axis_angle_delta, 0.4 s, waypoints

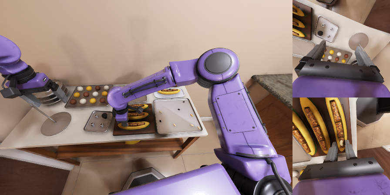R 414 38 87, 0 1 -100, -99 16 0, 26. L 480 320 265, 0 0 -100, 0 100 0, 94. Base. Camera 127 -17 590, 65 -15 -74, -22 -98 0

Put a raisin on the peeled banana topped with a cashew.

right position: -0.1 -5.3 0.6; rotation: 0.00 0.00 -1.00 19.6; gripper: 2.0
left position: 0.0 0.0 0.0
base: 0.0 0.0 0.0
